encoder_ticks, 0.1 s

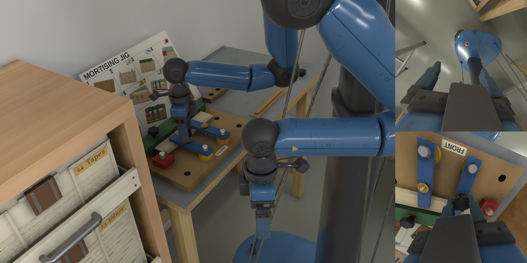R joints -10 -12 119 0 -107 -163, 350 -166 889, 0 0 -100, 12 99 0, 36. L joints 0 -51 145 0 -94 0, 140 216 925, 0 0 -100, 0 -100 0, 94. Torso joints 756. Base. Camera 180 807 1596, 11 -81 -58, -99 -6 -11
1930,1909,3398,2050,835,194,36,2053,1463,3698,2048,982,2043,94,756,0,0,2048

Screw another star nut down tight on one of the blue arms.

1931,1911,3393,2050,838,193,27,2054,1463,3698,2048,983,2042,94,756,0,0,2048
